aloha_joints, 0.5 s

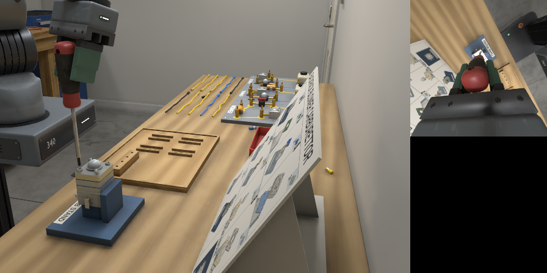R joints 32 12 101 -20 67 93, 392 -276 1091, -14 -27 -95, -89 46 0, 33. Torso joints 504. Base. Camera 707 -832 1221, -18 92 -36, 98 20 1
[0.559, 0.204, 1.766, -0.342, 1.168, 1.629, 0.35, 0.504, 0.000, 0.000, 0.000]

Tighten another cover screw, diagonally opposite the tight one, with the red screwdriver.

[0.678, 0.030, 1.978, -0.108, 0.830, 0.333, 0.00, 0.504, 0.000, 0.000, 0.000]
